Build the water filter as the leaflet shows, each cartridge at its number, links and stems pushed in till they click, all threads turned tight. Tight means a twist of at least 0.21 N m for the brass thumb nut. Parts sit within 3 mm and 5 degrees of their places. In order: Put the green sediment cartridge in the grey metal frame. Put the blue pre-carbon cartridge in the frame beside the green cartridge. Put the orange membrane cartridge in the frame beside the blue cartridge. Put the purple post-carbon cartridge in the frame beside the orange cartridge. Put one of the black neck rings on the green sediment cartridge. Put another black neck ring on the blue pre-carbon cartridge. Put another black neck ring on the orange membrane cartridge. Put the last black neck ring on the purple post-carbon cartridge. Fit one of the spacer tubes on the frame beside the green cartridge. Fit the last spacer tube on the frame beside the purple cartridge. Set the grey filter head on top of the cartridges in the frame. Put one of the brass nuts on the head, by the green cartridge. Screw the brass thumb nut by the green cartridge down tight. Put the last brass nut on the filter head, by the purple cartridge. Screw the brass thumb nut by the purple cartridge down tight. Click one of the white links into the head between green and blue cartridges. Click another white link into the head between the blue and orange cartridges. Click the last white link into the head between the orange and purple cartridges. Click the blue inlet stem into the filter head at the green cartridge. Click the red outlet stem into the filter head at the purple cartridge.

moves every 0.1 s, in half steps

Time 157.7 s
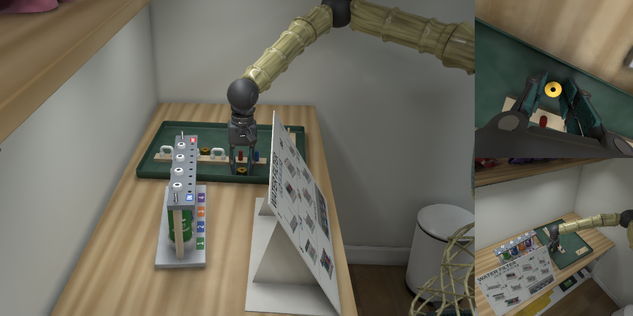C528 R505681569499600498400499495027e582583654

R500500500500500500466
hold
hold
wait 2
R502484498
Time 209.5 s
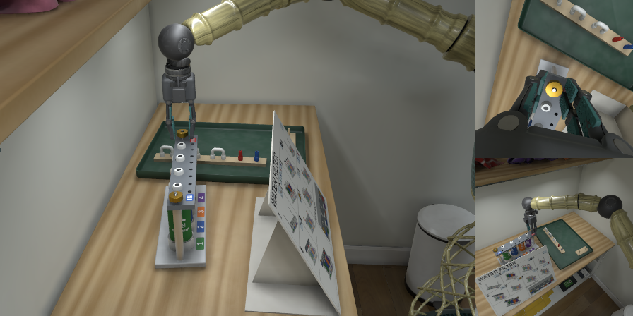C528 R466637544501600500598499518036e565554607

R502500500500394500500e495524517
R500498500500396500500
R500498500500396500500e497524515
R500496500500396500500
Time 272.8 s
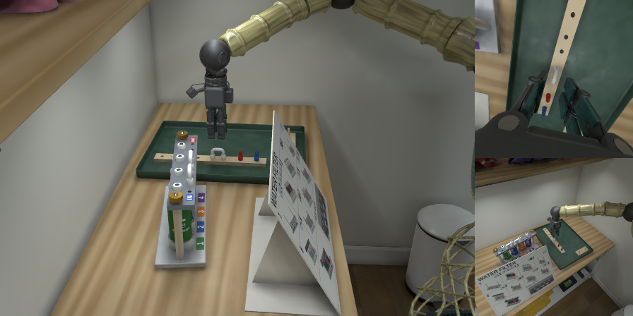C528 R487660587501600500510500599032e583568650

R502530502
R502514498
R500506498
hold
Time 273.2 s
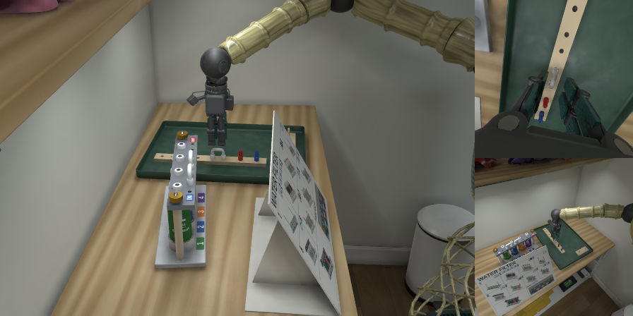C528 R487664588501600500510500600032e583570651

hold
hold
R502510498498500500500
R502522498
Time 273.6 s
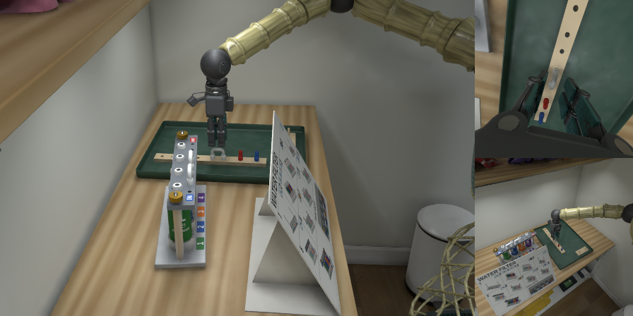C528 R487666588501600500510500600032e583571651

R500538500
R500544498
R500538498
R500522500e498516502
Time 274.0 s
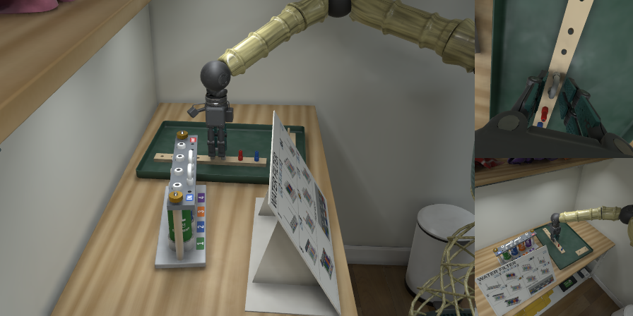C528 R487674588501600500509500600032e581574650

R502510500
hold
R500498498
R500498498500500500468
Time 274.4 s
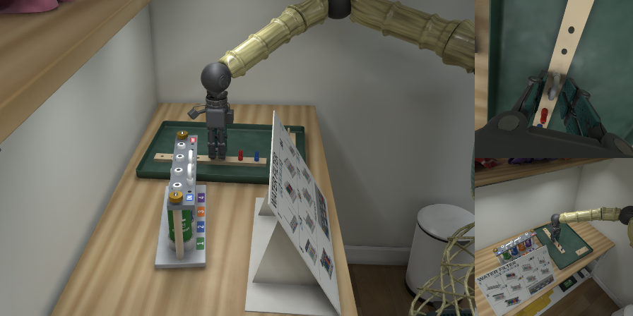C528 R487675588501600500510500600032e581575650

hold
hold
hold
hold
hold
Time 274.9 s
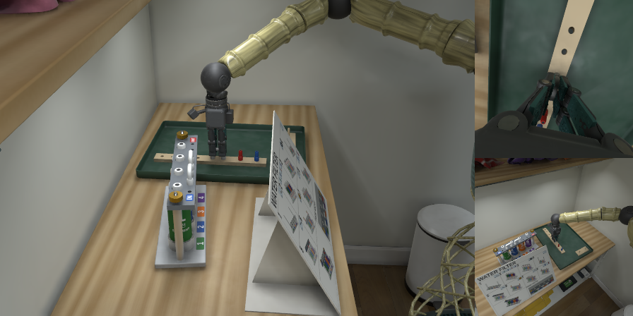C528 R487675588501600499510500600009e581575650

R502486500
R502472498
R499450494500502500500
R498436488500506500500e506474499
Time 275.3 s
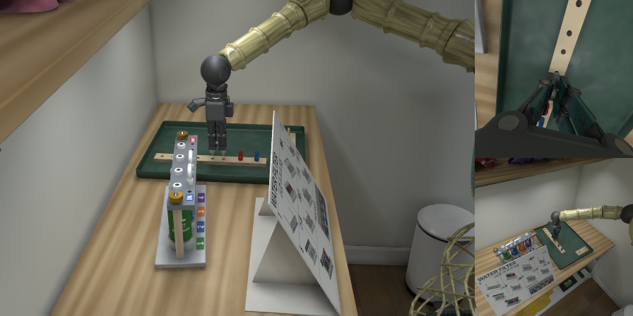C528 R487668587500600499511501599009e582572650

R495428476500518500500e502470491
R495430464500528500500e496464480
R491436457502534500500e490464471
R490444453502536500500e487468468
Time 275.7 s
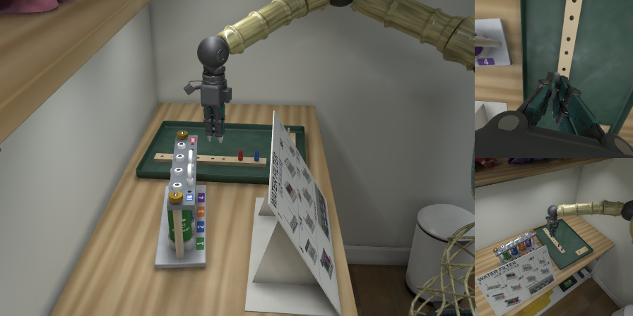C528 R485653580500600500531500595009e581565647

R490452451500536500500
R489454447500536500500
R489458447500536500500
R489458445500536500500e484476460
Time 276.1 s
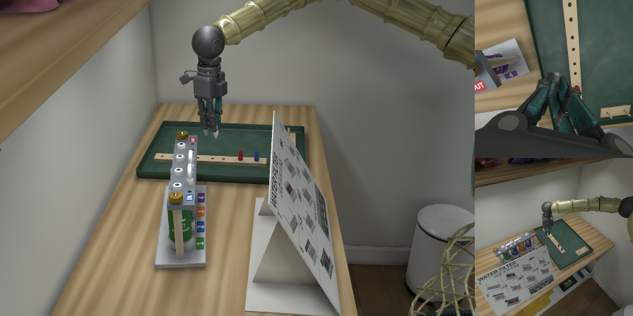C528 R483644569500600500556500583009e578558638

R489458447500538500500e484478460
R489458447500536500500e485476458
R489458445500536500500e487474456
R489456445500536500500e486474454
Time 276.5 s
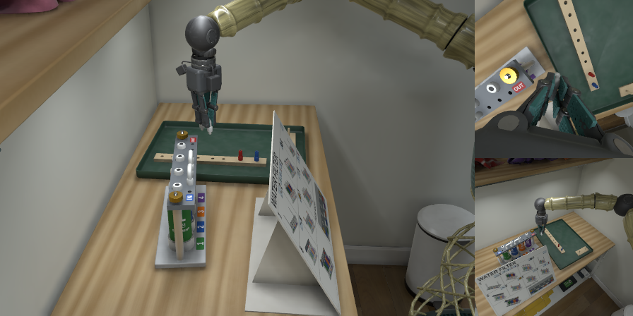C528 R480635557500600500577500564009e575553629

R489458445500536500500e488474453
R489458445500536500500e488476453
R489460445500536500500
R489460445500536502500
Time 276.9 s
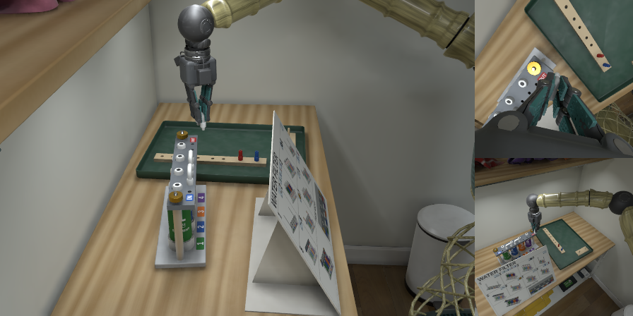C528 R478626546501600500591499541009e572548619

R488464443500536502500
R488468443500536500500e487486449
R489478447500530500500
R488488451498526500500
